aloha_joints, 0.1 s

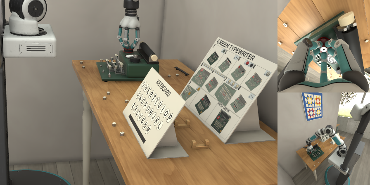R joints -27 33 99 0 49 116, 552 254 121, 0 0 -100, 2 -100 0, 23, tips 0 -20 146, 19 -6 147, 12 16 146, -11 16 146, -19 -6 146. Torso joints 669. Base. Camera 29 -1715 580, 27 90 -33, 96 -27 7
[-0.475, 0.569, 1.725, -0.001, 0.848, 2.023, 0.14, 0.000, -0.020, 0.146, 0.019, -0.006, 0.147, 0.012, 0.016, 0.146, -0.011, 0.016, 0.146, -0.019, -0.006, 0.146, 0.669, 0.000, 0.000, 0.000]

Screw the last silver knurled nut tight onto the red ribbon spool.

[-0.475, 0.570, 1.723, -0.002, 0.849, 1.562, 0.16, 0.000, -0.020, 0.146, 0.020, -0.006, 0.147, 0.012, 0.016, 0.147, -0.012, 0.017, 0.146, -0.019, -0.006, 0.146, 0.669, 0.000, 0.000, 0.000]
